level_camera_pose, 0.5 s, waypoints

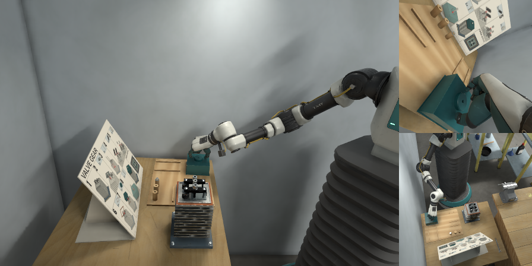R 44 624 1036, -1 90 44, -100 0 -2, 35, tips 15 12 124, 15 81 125, 6 43 74, -10 40 66, -21 39 60. Base. Camera 698, 3 43 90, 100 -8 0
R511656509499590544400500498035t500500500i500500500m500500500r500500500l500500500 B500500500

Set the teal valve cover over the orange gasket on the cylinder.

R511658510499590544400500498028t500506500i500495500
